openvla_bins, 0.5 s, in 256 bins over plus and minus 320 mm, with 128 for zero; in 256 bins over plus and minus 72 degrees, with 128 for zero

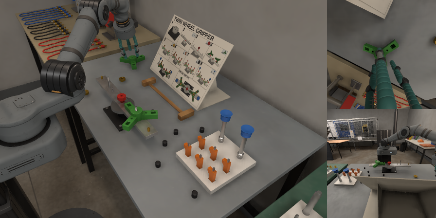R -176 -301 1343, 7 53 85, 21 82 -53, 57. Base. Camera 1523, 0 -78 -63

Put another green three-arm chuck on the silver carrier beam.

129 130 131 128 128 128 114 128 128 128
